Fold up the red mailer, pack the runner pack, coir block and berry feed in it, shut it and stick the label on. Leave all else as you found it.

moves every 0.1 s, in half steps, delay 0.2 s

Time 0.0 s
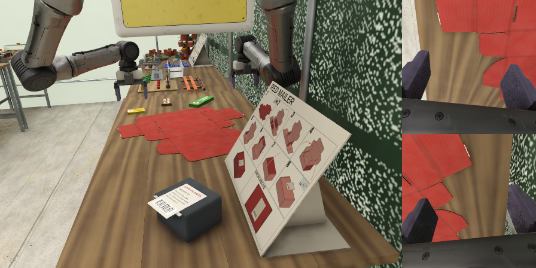C523 R545586578500600500599500512094e564556501 L428582534500600500599500512094e370541477

hold
R500494500 L500494500
R500482500e500482500 L500482500e500482500
R501464502e500464500 L500464500e500464500
R501450502e500452500 L500450503e500452500
R500444500e501452502 L501444502e500452503
R499448498e501454502 L500448500e500454503
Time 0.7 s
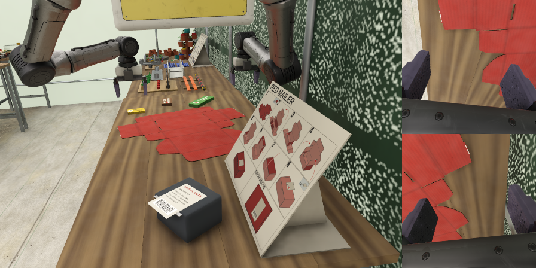C523 R545580578500600500599500512094e564552501 L428577534500600500599500512094e369537477

R500456500e500456500 L500456500e500456500
R500458500e500456500 L499458498e500456500
R500462500e499456498 L500462500e502458499
R500474500e499464498 L500476500e502464496
R500492500
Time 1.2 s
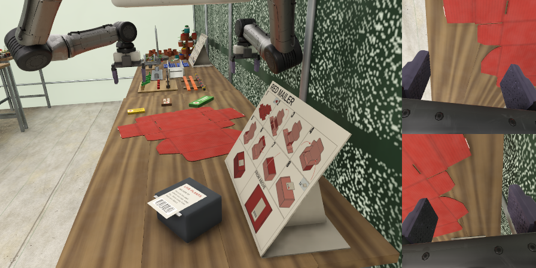C523 R545568578500600500599500512094e565541501 L428564534500600500599500512094e369525478

hold
hold
hold
hold
B501500502
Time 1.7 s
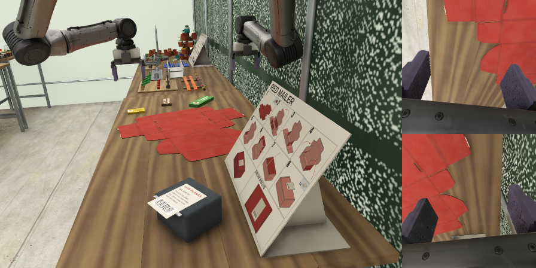C523 R545566578500600500599500513094e564536500 L428563534500600500599500512094e370521477

B504500509
B510500521
B516500534
B522499545
B527498554
B531497563
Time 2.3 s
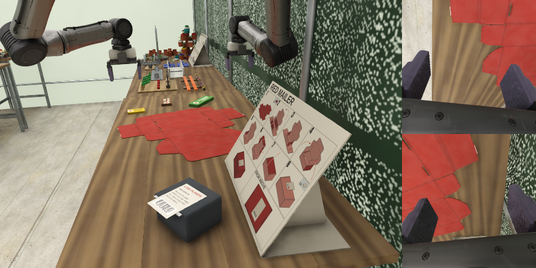C523 R537566584500600500598500518094e561536508 L423563534500600500598500518094e367521475

B535495571
B538493577
B540491581
B540488582
B539485582
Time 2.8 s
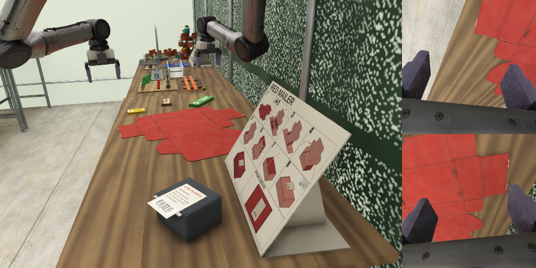C523 R506566606501600500593500537094e542536540 L404562534500600500593500537094e361521463

B537484581
B534483577
B531482572
B527482564
B522484556
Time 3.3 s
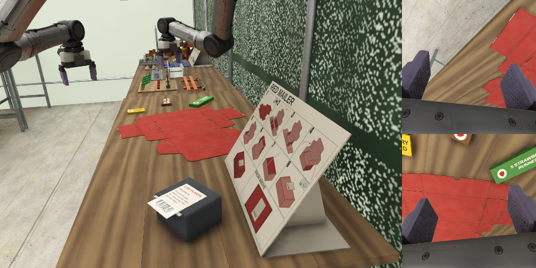C523 R454566628501600500576500565094e513536574 L380562528500600500576500565094e363521448

B517486546
B512489535
B508493523
B504497511
hold
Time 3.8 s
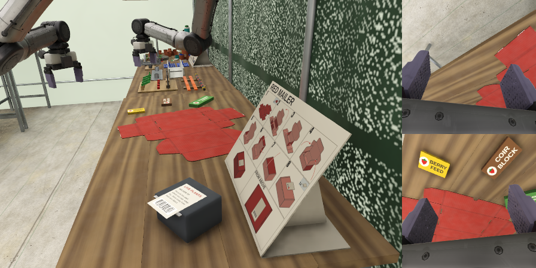C523 R426566634501600500563500578094e493536591 L372562521500600500563500578094e369521440

hold
hold
hold
hold
hold
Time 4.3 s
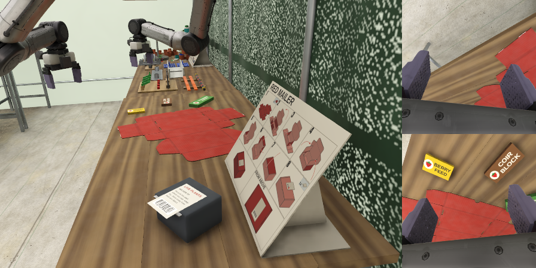C523 R423566634501600500561500579094e491536593 L371562520500600500561500579094e370521439

R528536471500494500460 L540524512500496500460
R553572441500490500460 L580548524500494500460
R573594422499486498460 L612564529500492500460
R569590423500486500500 L606562528500492500500
R563588425501486502460 L599558532500492500460
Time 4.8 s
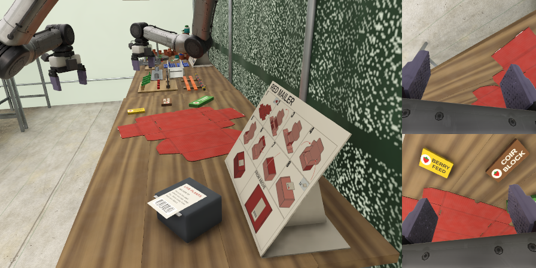C523 R427573628501600500558500581094e498539589 L378567523500600500560500580094e374525441

R566590425500488500460 L600560530500492500460
R569590426500488500460 L605560530500492500460
R566588425498486501460 L603560531500492500460
R566588425498486501460 L600558530500492500460e564534536
R564582432500488500460 L602560529502492499460e565530538
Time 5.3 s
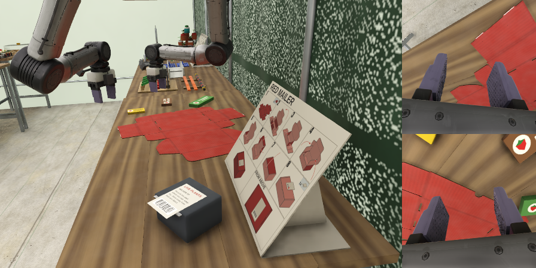C523 R443594611501600500550499587061e519545574 L402581530500600500554500584055e389537450

R539552456500492500461 L600558530502492499500e570528537
R513518484 L600558530500492500500e574524539
R498500501 L599558532500490500500e575520540
L599558532500490500500
L603560528500492500500
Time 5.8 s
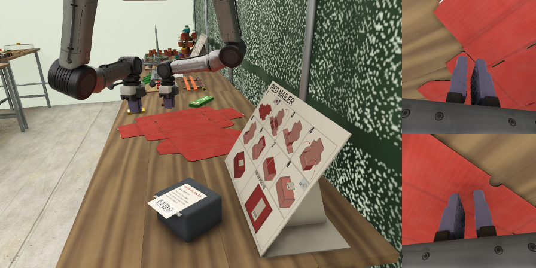C523 R457612595500600500541500591012e530545565 L431598538500600500547500588005e407545461

L595554527500494500500
L560534519502496499500
L522512505
hold
hold
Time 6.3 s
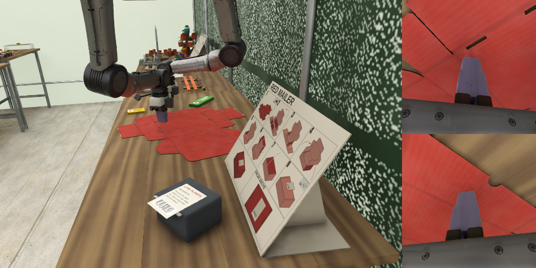C523 R457612596500600500541500591000e530545565 L455612545500600500541500591000e426548471

R501526502 L498524501
R500548500 L498548501
R498546497 L499546498
R499526498 L500528500
R498518501 L500518500
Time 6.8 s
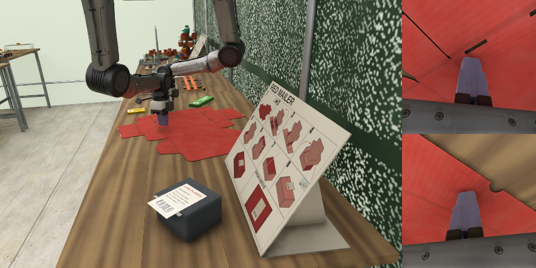C523 R457617596500600500541500591000e529546565 L455617545500600500541500591000e427548472

R498516501 L500516500
R500512500 L499514498
L499514498500500500500
hold
hold
R500510500 L499512498
